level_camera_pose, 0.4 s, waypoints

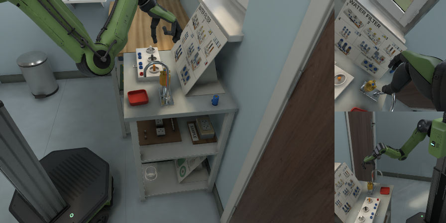R -3 404 841, 1 100 -6, 98 0 19, 60, tips 15 9 124, 24 84 125, 6 84 125, -10 40 66. Base. Camera 664, 1 68 73, 100 -1 0
R499601460501600494598500519060t500500500i500500500m500500500r500500500 B500500500

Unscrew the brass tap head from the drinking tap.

R499626460501600495598500519060
